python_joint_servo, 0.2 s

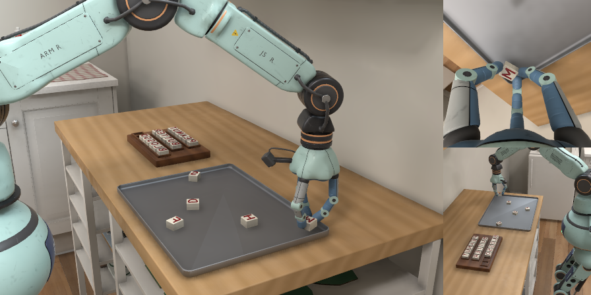R joints 23 51 70 3 55 -48, 570 -244 918, -1 1 -100, 91 41 0, 21, tips 0 -35 147, 10 5 147, -9 5 147. Torso joints 310. Base. Camera 1 -952 1377, 43 84 -33, 89 -46 -1
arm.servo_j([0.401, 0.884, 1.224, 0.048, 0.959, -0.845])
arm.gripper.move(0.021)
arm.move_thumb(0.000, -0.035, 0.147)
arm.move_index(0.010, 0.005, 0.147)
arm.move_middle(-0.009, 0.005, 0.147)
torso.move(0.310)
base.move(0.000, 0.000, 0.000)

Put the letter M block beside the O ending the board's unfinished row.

arm.servo_j([0.370, 0.813, 1.290, 0.043, 0.964, -0.908])
arm.gripper.move(0.007)
arm.move_thumb(0.000, -0.030, 0.145)
arm.move_index(0.007, 0.000, 0.145)
arm.move_middle(-0.007, 0.002, 0.146)
